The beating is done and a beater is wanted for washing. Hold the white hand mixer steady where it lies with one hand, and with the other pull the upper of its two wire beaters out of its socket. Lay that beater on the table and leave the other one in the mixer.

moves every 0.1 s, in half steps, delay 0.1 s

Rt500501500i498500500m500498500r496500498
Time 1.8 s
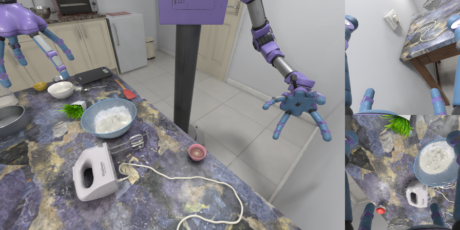C543 R386566371500600500591500459195t500390679i609500679m500609679r391500679 L614605351445507417417482553196t500610679i610500679m500390679r390500679

Rt500505499i489500502m500489502r481500489
Ri485500503m500485503r480500489
Rt500506500i485500503m500485503r480500489
Rt500508500i487500501m500487501r487500491
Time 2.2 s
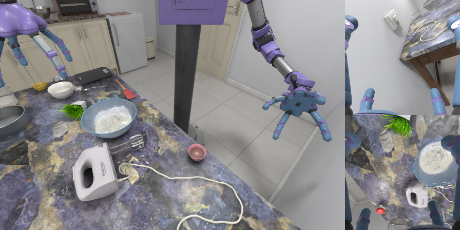C543 R386566371500600500591500459186t500395678i600500681m500600681r377500672 L614605351445507417417482553196t500610679i610500679m500390679r390500679

Rt500509500i489500500m500489500
Rt500509500i490500499m500490499
Rt500506500i491500499m500491499r498500499
Ri491500499m500491499
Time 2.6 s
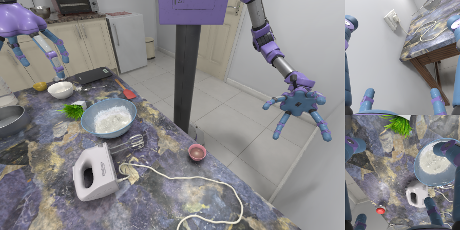C543 R386566371500600500591500459158t500406679i584500681m500584681r364500663 L614605351445507417417482553196t500610679i610500679m500390679r390500679

Ri491500498m500491498
Ri492500498m500492498
hold
hold
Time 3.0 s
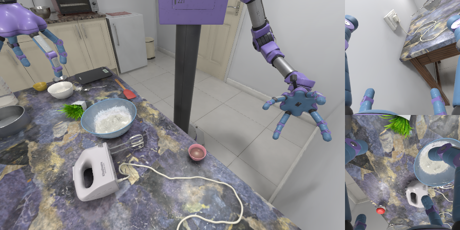C543 R386566371500600500591500459146t500408679i574500680m500574680r363500663 L614605351445507417417482553196t500610679i610500679m500390679r390500679

hold
R494506494494506497500 L479500495503502500500t500493500i493500500m500507500r507500500
R487510487489512494500 L455502494506506500500t500488500i488500500m500512500r512500500
R482518481483520488500 L429502490509510497500t500489500i488500500m500512500r512500500
R482522476479524487500 L420504489511512497500t500492500i489500500m500511500r511500500
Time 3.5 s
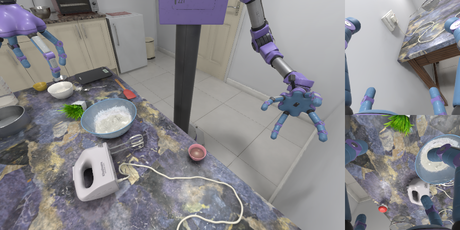C543 R385566370502600496589496455144t500408679i572500679m500572679r363500663 L609605351443508418418480554187t500603679i603500679m500397679r397500679

R488526470478526485500 L414502486513512499500t500494500i489500500m500511500r511500500
R492530466478524485500 L411504486513512499500t500495500i489500500m500511500r511500500
R498530463479524484500 L411504486514514497500t500494500i489500500m500511500r511500500
R501530460479526481500 L413502487514514497500t500493500i489500500m500511500r511500500
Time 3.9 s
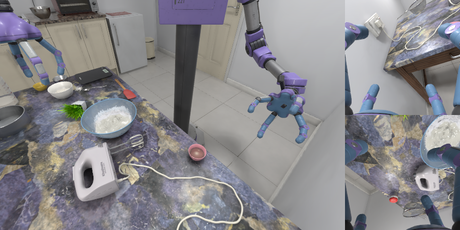C543 R383571364510598481579480442144t500408679i572500679m500572679r363500663 L591607348437516424423477559163t500593679i589500679m500411679r411500679

R505530462481524483500 L418502487513512496500t500492500i489500500m500511500r511500500
R512528461482522484500 L424504487511512497500t500492500i488500500m500512500r512500500
R516528456483522483500 L422502486513514499500t500491500i488500500m500512500r512500500
R522530451483524480500 L418504487514514497500t500491500i488500500m500512500r512500500
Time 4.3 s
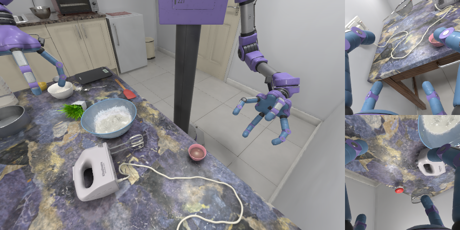C543 R384577356518592466565463433144t500408679i572500679m500572679r363500663 L574607345431523431428473563140t500584679i576500679m500424679r424500679

R532536441483526477500 L413502487514514497500t500491500i488500500m500512500r512500500
R539538440483526477500 L411502486514516497500t500491500i488500500m500512500r512500500
R543534441486526477500 L413504484516516499500t500489500i488500500m500512500r512500500
R548532440488526476500 L411504486517516497500t500488500i488500500m500512500r512500500
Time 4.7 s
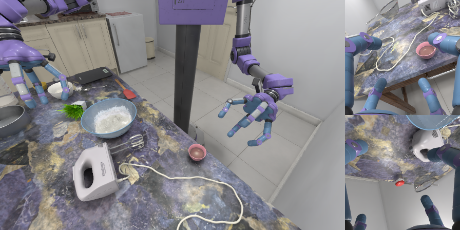C543 R389583346524586455549449429144t500408679i572500679m500572679r363500663 L558608343426529440433468567118t500574679i563500679m500437679r437500679

R556532437489526474500 L411504486517518497500t500488500i487500500m500513500r513500500
R565532437489524474500 L413502484517518497500t500488500i494500500m500506500r506500500
R570530438491524476500 L413502484517518497500t500487500i494500500m500506500r506500500
R576528438492522474500 L413502484518518496500t500487500
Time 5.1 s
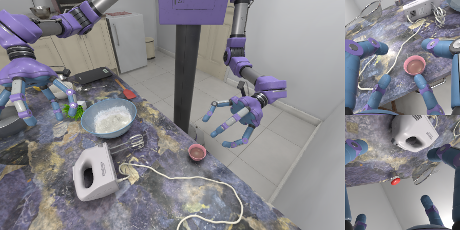C543 R402590332530576443522436427144t500408679i572500679m500572679r363500663 L537610340419537454442460571086t500558679i548500679m500452679r452500679

R582526441495520474500 L413504484518520496500t500494498i489500497m500511497r511500497
R583526445498518474500 L413504484518520496500t500482493i470500488m500530488r530500488
R586524448499518476500 L413504484521520496500t500498500i501500500m500499500r499500500
R589520451500516477500 L413502484521520496500
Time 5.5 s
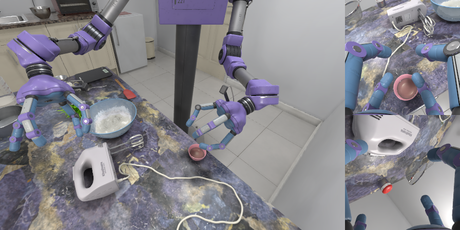C543 R419595319535568436499432427144t500408679i572500679m500572679r363500663 L519611337415544471450452572060t500544677i536500676m500464676r464500676

R587518455500514480500 L420502486521520496500
R584516460502512482500 L429502487518518496500
R573514469502508484500 L446500491514516497500
R558510477502506487500 L461502494511512497500
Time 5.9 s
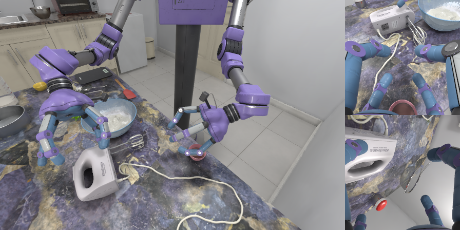C543 R435599310537564433483433427144t500408679i572500679m500572679r363500663 L503612335413548488459443571068t500544679i543500678m500457678r456500678

R537506486500504492500 L476500495507506499500
R517502495
hold
R500500500500500500500 L500500500500500500500
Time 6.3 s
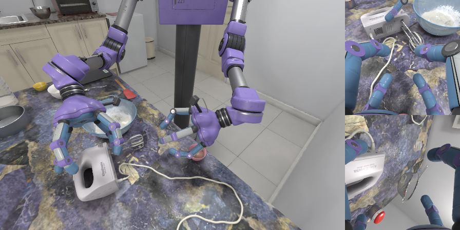C543 R446600306540561432475436428144t500408679i572500679m500572679r363500663 L496612334413550498463438570070t500545679i545500679m500455679r455500679

L500502500
hold
R500504500
R504522493
R507544485
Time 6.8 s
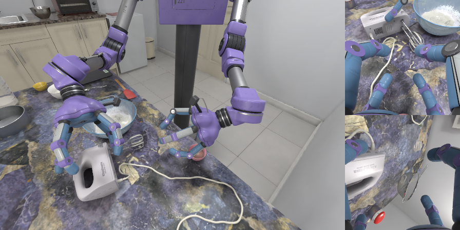C543 R446601306540561432475436428144t500408679i572500679m500572679r363500663 L496612334413550498463438570070t500545679i545500679m500455679r455500679

R509558480
R507562482
R503556486
R500546492
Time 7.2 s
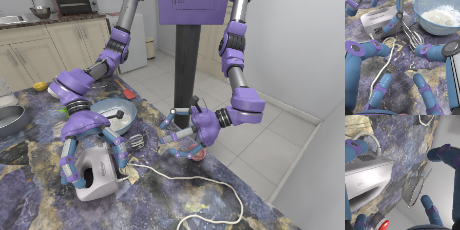C543 R447611302540561432475436427144t500408679i572500679m500572679r363500663 L496612334413550498463438570070t500545679i545500679m500455679r455500679

R496532496
R496522496
hold
R499504499
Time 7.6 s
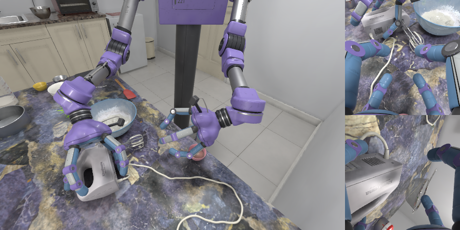C543 R447619301540561432475436428144t500408679i572500679m500572679r363500663 L496612334413550498463438570070t500545679i545500679m500455679r455500679

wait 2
Rt500502500r501500501
Rt500517500r519500512
Rr525500513
Rr525500512
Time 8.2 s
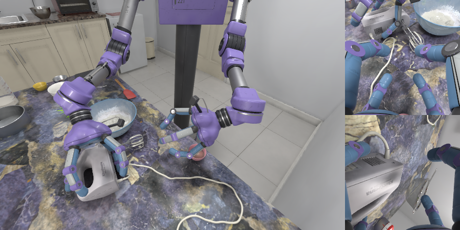C543 R447619301540561432475436428135t500418679i572500679m500572679r372500669 L496612334413550498463438570070t500545679i545500679m500455679r455500679

Rr520500508
Rt500502500r525499508
Rt500508498r527497507
Rt500514497r527495507
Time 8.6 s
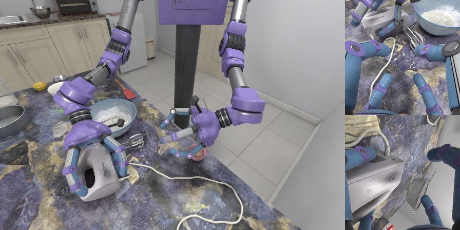C543 R447619301540561432475436427129t500423679i572500679m500572679r391503677 L496612334413550498463438570070t500545679i545500679m500455679r455500679

Rt500519496r527491506
Rt500522496r527486505
Rt500523497
Rt500524498
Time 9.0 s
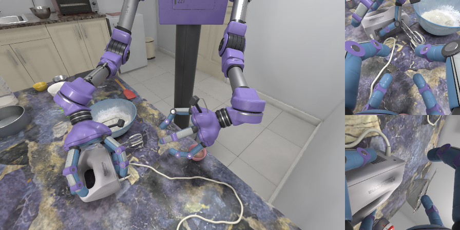C543 R447620301540561432475436428126t500426677i572500679m500572679r392505677 L496612334413550498463438570070t500545679i545500679m500455679r455500679

hold
hold
hold
hold
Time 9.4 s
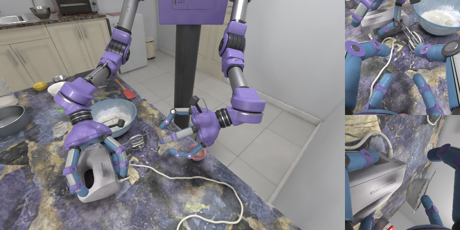C543 R447620301540561432475435428122t500431678i572500679m500572679r389505676 L496612334413550498463438570070t500545679i545500679m500455679r455500679

R499494501
hold
hold
hold
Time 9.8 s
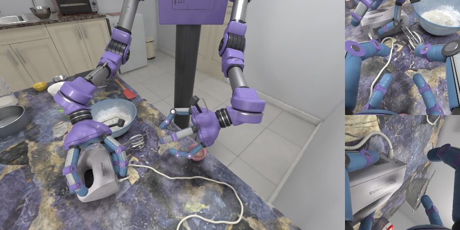C543 R447619301540561431475435428122t500431678i572500679m500572679r389505676 L496612334413550498463438570070t500545679i545500679m500455679r455500679

R503498500503506500500
R506498497503510500500
R510498496501516499500
R510498493500522500500
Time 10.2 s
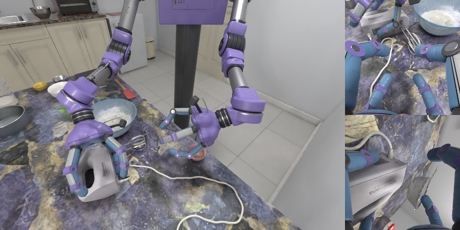C543 R447619300536561430472436429122t500431678i572500679m500572679r389505676 L496612334413550498463438570070t500545679i545500679m500455679r455500679

R513498493500526500500
R516496493501528499500
R514498492501530499500
R513498493501530499500
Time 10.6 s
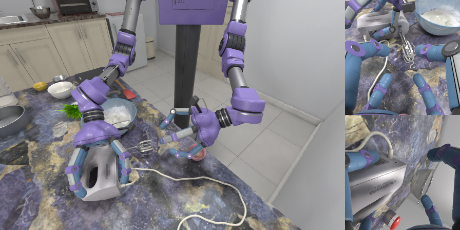C543 R449619298523561425460436435122t500431678i572500679m500572679r389505676 L496612334413550498463438570070t500545679i545500679m500455679r455500679

R513496496501526499500
R511496497501524499500
R509496497500520497500
R506496497499514499500
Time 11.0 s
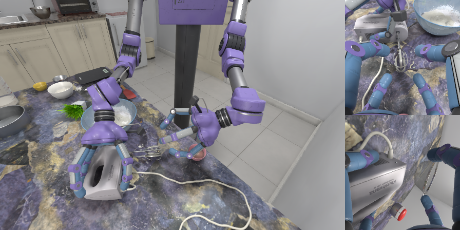C543 R451619297510562422449436443122t500431678i572500679m500572679r389505676 L496612334413550498463438570070t500545679i545500679m500455679r455500679

R501496499500508500500
hold
hold
R501498501
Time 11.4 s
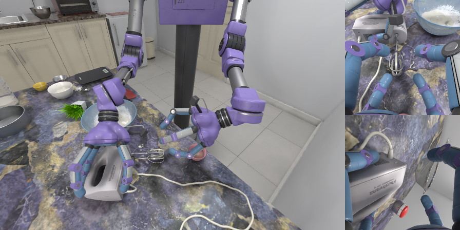C543 R451619297506561421447435446122t500431678i572500679m500572679r389505676 L496612334413550498463438570070t500545679i545500679m500455679r455500679

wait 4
R501500501
hold
hold
hold
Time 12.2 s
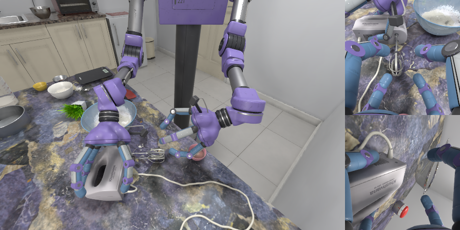C543 R451620297506561421446435446122t500431678i572500679m500572679r389505676 L496612334413550498463438570070t500545679i545500679m500455679r455500679

L489512494500498500500
L475524488
L465534484499496499500
L464536482499494499500
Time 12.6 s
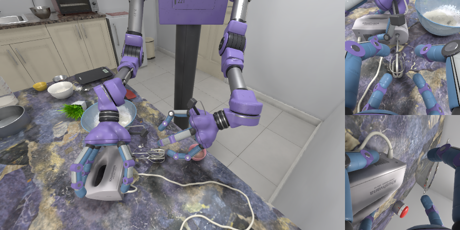C543 R452620297506561421446435446122t500431678i572500679m500572679r389505676 L493614333413550498463438569070t500545679i545500679m500455679r455500679

R499496501 L469538488500492500500
L475534491500492500500
L482526495499494499500
L487518498499496499500
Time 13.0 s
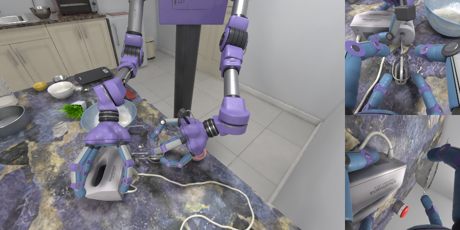C543 R451619297506561421446435446122t500431678i572500679m500572679r389505676 L487622330413550494460438568070t500545679i545500679m500455679r455500679

L494512500
hold
hold
L500500500
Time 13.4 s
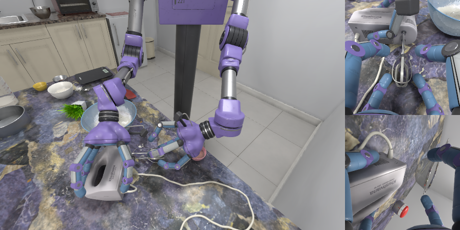C543 R451619297506561421446435446122t500431678i572500679m500572679r389505676 L485625330414550492458439567070t500545679i545500679m500455679r455500679

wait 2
Lt500488500i489500500m500511500r511500500
hold
Lt500488500i488500500m500512500r512500500
Lt500488500i488500500m500512500r512500500
Lt500488500i488500500m500512500r512500500
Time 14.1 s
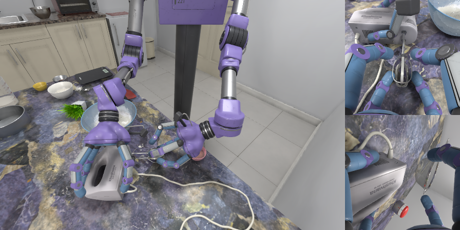C543 R451619297506561421446435446122t500431678i572500679m500572679r389505676 L485624330414550492458439567048t500533679i535500679m500465679r465500679

Lt500488500i488500500m500512500r509500500
Lt500494500i488500500m500499499r498500499
Lt500495500i494500500
Lt500496499i494500499
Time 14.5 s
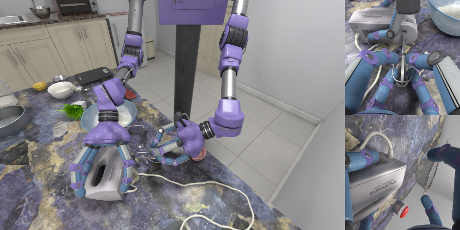C543 R451619297507561421446436446121t500431678i572500679m500572679r389505676 L485625330414550492458439567025t500519679i522500679m500475680r474500680

Lt500490494i486500491m500520492r519500492
Lt500477484i467500475m500541477r541500477
Lt500468473i456500458m500554458r554500459
L500498500t500480484i470500474m501534474r534501475
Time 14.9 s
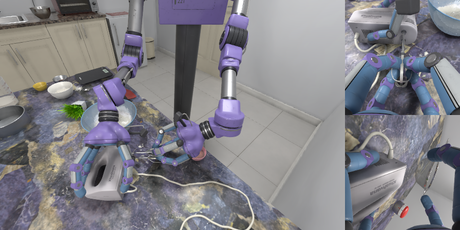C543 R451620297507561421446436446121t500431678i572500679m500572679r388504676 L485625330414550492458439567002t500508673i507500672m499486673r485499673

Lt500483487i473499477m501529477r528501479
Lt500480485i468499472m501534472r532501474
Lt500483488i473499477m501530477r528501479
R500498500
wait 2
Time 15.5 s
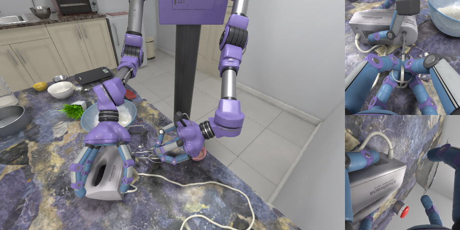C543 R451620297507561421446436446121t500431678i572500679m500572679r388504676 L485624330413549492459439567000t500507672i506501671m500489673r488499672

L508502500m501530476
L517502500
L523504500501502499500t500481485i470499474m501532473r530502476
L528502500t500477482i466499468m501536468r535501471
L535502499500502497500t501474478i462499462m501540462r539501465
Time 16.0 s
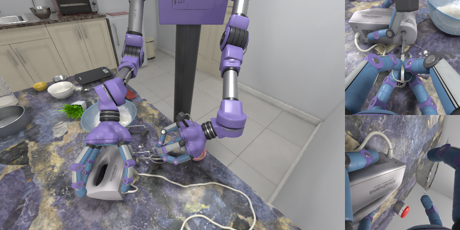C543 R452619297506561421445436446122t500430679i572500679m500572679r388502676 L487625330413549493459438567000t500507672i507501672m500489673r488500672

Rt500492500 L540504501t501473476i460499459m501542459r540501462
Rt500488500 L542500498500502497500t501473476i460499458
Rt500488499 L547498499500504497500t501473476m501541459
Rt500499500 L541488499500506497500
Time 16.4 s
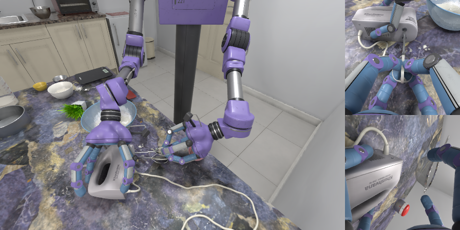C543 R452619297504561421443436448134t500419679i572500679m500572679r393499677 L492625330413549493460438567000t500506672i506501671m500489673r488500672

Rt500512500 L533474499499508499500t501475478i463498462m498540460
Rt500526500 L533458496499510499500t501478482i467498468m497536467r535501469
L527450499500512500500t501483487i473498476m496530475r529501477
L516462499500510500500t501481485i470498473m496531473r531501474
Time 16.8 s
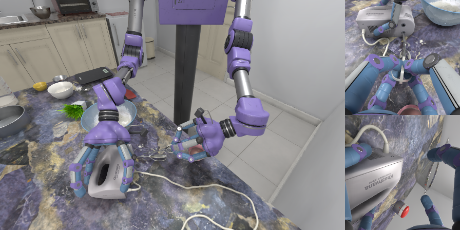C543 R452619297507562422445437446134t500418678i572500679m500572679r396501679 L501619330413550498463439570000t500506671i505501671m503491672r489500672

Lt501478482i466498467m496536467r535501469
Rt500506500 Lt501478481
Rt500510499 Lt501482486i471498475m495530474r530501476
Rt500515499 L500498500t502485489i475498479m495527478r527502480
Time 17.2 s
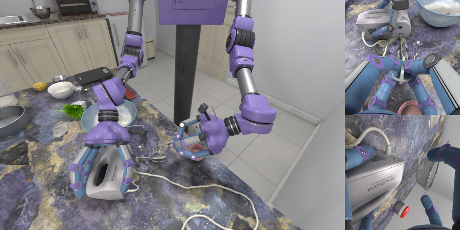C543 R451619297507562421446436445132t500420679i572500679m500572679r395503678 L502615330413550501466439571000t500506671i505501671m503491672r489500672

Rt500522498 Lt502485489m494527478
Rt500527497 Lt502484488
R500498503500498500500t500531495 L510490499500498500500t502484488r527501479
R497496503500494500500 L530476496501494499500t502484488
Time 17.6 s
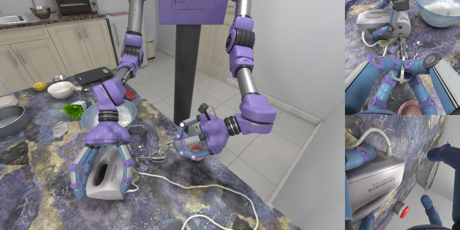C543 R451620297507562422446436445128t500425679i572500679m500572679r393504678 L502615330413550501465439571000t500506672i505502671m503491672r489500672

R494496503500488500500 L555470491500490497500t502484488
R493496504500484500500 L574478487500486497500t502484488i475497478m494527477
R489496505500480500500 L585494485500484497500t502481485i470497473m494532472r532501473
R487496507500478500500 L588514485501482496500t502477481i466497467m494536466r536501467
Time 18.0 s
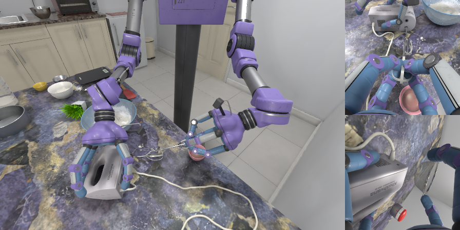C543 R451619298513561422451436441121t500432678i572500679m500572679r389504676 L515610328415552494458440568000t500506672i505502671m503491672r489500672

R487498507500476500500 L582534484501484496500t502481486i471497474m493531473r531501474
R489498505500474500500 L572550486500486497500t502485489i475497479m492527478r527501479
R487496507500474500500 L561564488499488499500t503485489
R487494507501476499500 L545572492t503485488i475497478m492528477
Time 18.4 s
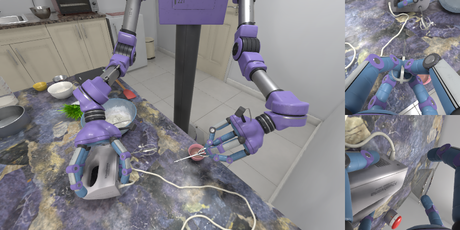C543 R449620299526561425462436434121t500432678i572500679m500572679r388504676 L531618324417554485450440563000t500506672i505501671m503490672r489500672

R489498505503478500500 L530570493t503481485i470497473m492532472r532501473
R490498504501480501500 L517562495t503478481i466497467m493536465r536501467
R493496504500484500500 L507548499t503475478i463497462m493540460r540501462
R493496504500488500500 L503534503t503476480i465498465m493538463r538501465
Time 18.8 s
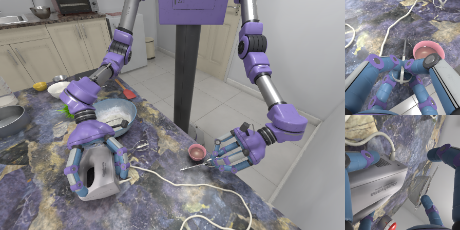C543 R447619301536561430471436429120t500432678i572500679m500572679r388504676 L537631323417553483449440562000t500506671i505501671m502490672r488500672

R494498503500492500500 L501522501t503477480
R497498500 L501512501501500496500t503475479i463498462m494541459r541501461
Lt503475478
L499506501t503475479m495541458
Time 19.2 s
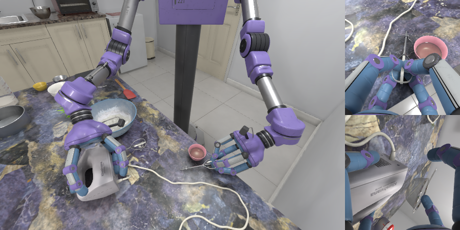C543 R447619301540561431474435428120t500432678i572500679m500572679r388504676 L537634323416552483450440562000t500506671i505501671m501490673r488500672

Lt503476479
Rt500485500r498498499 Lt503476479
Rt500470498r481500490 Lt503476479i463497463m494541458
Rt500462494r479500489 Lt503476479
Rt500472495r480501489 Lt504476479r541501460
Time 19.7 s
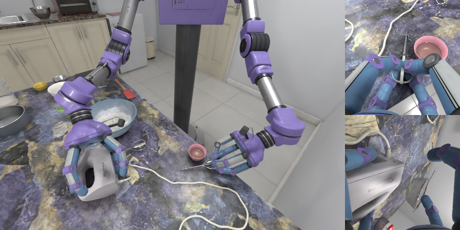C543 R447619301540561431474435428134t500419678i572500679m500572679r385503674 L537634323416552483450440562000t500506671i505501670m501490673r488500672

Rt500496501r489498493 Lt504476479
Rt500510505r493497496 Lt504476479
Rt500513505r496497498 Lt504476479m494542457
Rt500508502r499498500 Lt504476479
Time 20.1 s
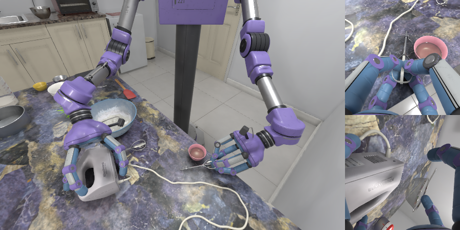C543 R447619301540561431474436428153t500399677i572500679m500572679r365502663 L537634323416552483450440562000t500506671i505501670m501490673r488500672

Lt504476479
Rt500502500 Lt504476479
Lt504476479
Lt504476480
Lt504476480
Lt504476480
Lt504476480
Lt504476480i464497464
R500502500 Lt504476480
Lt504476480m494542456
R501502499 Lt504476480
Lt504476480
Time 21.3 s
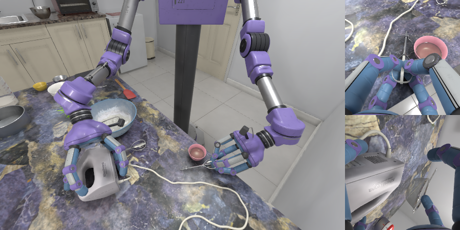C543 R447619301540561431474436428145t500408679i572500679m500572679r363500663 L537634323416552483450440562000t500505671i505501671m501490673r488500672

Lt504476480i464496464r541501459
Lt504476480
R500494500 L499502501t502487491i479498484m497525481r524501482
R503480503 L499494501t500501500i499500500m500501500r501500500
R503462506 L499486501t500502500i502500500m500498500r498500500
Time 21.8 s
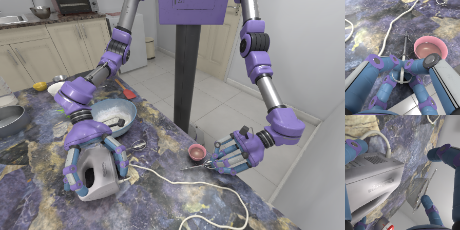C543 R447619301540561431474436428145t500408679i572500679m500572679r363500663 L537634323416552483450440562000t500506671i505501671m501490673r488500672

R500446508 L499478499t500504500i504500500m500497499r497500500
R497436511 L499476499t500514502i515500502m500488500r488500501
R493432515 L499474499t500534505i535499505m500470503r469501504
R488432520 L500466500t500541506i545499506m500464505r464501505
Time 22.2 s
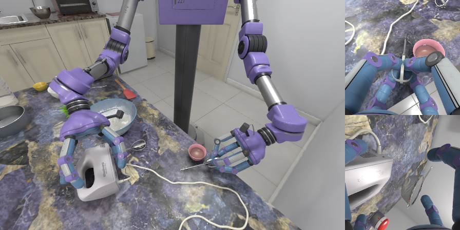C543 R447609302539561431474436428145t500408679i572500679m500572679r363500663 L537630323418554483448440562008t500512672i510501671m500485673r484500673

R483434522 L504452501t500527504i531499505m500474504r475500504
R481442527 L511436503i514499503r489500502
R480452528 L521420505m500496501
R483464525 L531422506
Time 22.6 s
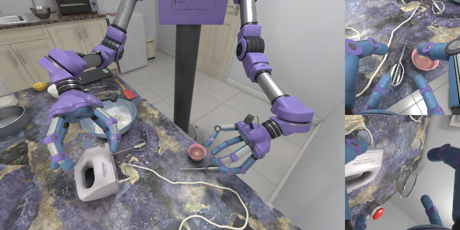C543 R444595307539561431474436428145t500408679i572500679m500572679r363500663 L538621323418554483448441562078t500549678i550500678m500452678r451500678

R486474520 L537430506
R490486513 L530454505
L516478502
hold
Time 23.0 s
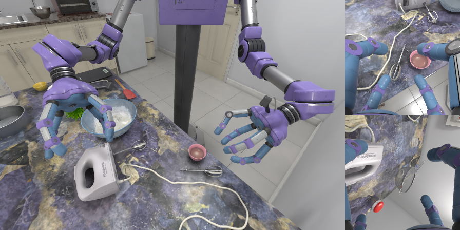C543 R441589311539561431474436428145t500408679i572500679m500572679r363500663 L544607325418555483448441562080t500550678i549500679m500451678r451500679

R501500499
hold
hold
hold
